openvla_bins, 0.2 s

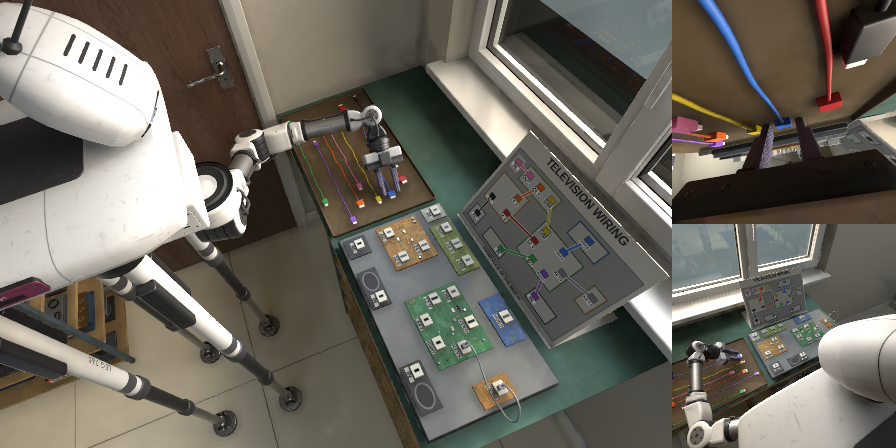R 165 -103 1225, 27 95 13, 96 -28 6, 32. Base. Camera 1006, -11 -54 -83

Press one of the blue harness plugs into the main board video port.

128 128 129 129 128 128 74 128 128 128
